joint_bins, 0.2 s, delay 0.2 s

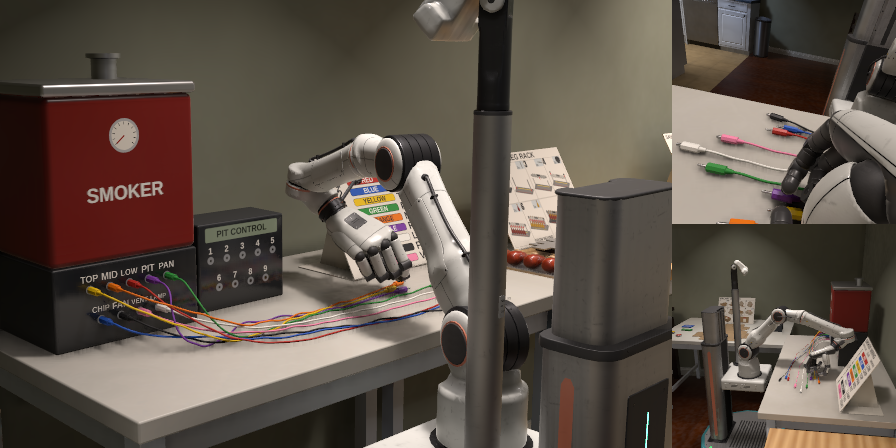R joints 15 36 72 -87 148 120, 515 -271 22, -13 -42 -90, -99 15 8, 5, tips 24 47 154, 25 86 157, 9 61 105, -14 57 94, -31 55 85. Torso joints 349. Base. Camera -844 1197 522, 71 -68 -18, -69 -72 0

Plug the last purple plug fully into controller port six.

131 125 135 136 118 137 10 128 128 128 128 128 128 128 128 128 128 128 128 128 128 128 128 128 128 128
